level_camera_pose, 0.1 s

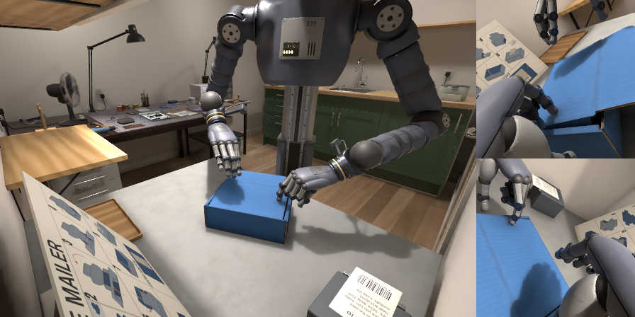R -21 297 636, 7 98 -20, 35 -21 -91, 96, tips 15 -12 123, 21 102 125, 4 105 125, -12 105 122, -28 97 106. L 146 358 557, -37 92 8, 92 36 14, 34, tips 15 -13 124, 15 -79 125, 6 -44 74, -9 -40 66, -21 -38 59. Base. Camera 440, 0 39 92, 100 0 0
R495574409507598480535479409096t500500500i500500500m500500500r500500500l500500500 L536589389463592508592536514034t500500500i500500500m500500500r500500500l500500500 B500500500

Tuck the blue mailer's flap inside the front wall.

Rt500500501i500504498m500501500r500502499l500508496 L537590389463593508592536514031i500505500r500500499l500500499
